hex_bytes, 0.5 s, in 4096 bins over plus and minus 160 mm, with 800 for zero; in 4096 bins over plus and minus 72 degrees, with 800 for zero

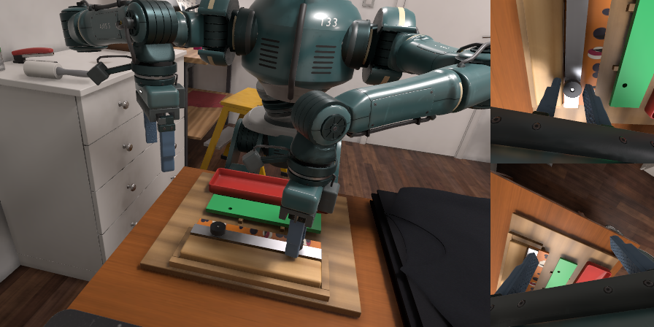R -134 258 525, 1 100 0, -45 1 89, 110. L 111 345 406, 0 100 0, 37 0 93, 35. Base. Camera 400, 4 46 89, 100 -8 0

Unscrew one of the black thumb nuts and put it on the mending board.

8008008008008008000007FF80280380C805E91AF2800800800
